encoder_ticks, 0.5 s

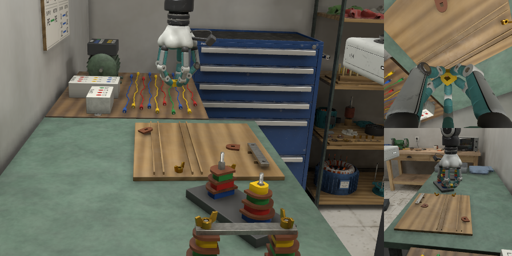R joints 19 37 96 0 46 -24, 596 -187 183, 1 0 -100, 100 8 0, 29, tips 0 -22 146, 19 -6 147, 13 18 145, -13 19 147, -18 -6 146. Torso joints 763. Base. Camera 671 1071 451, -9 -95 -31, -100 9 4
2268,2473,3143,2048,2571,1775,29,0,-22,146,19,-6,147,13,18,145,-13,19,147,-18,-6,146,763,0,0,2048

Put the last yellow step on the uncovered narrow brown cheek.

2148,2399,3260,2051,2530,1481,14,0,-11,141,2,-4,138,13,14,143,-7,1,138,-4,-3,138,763,0,0,2048
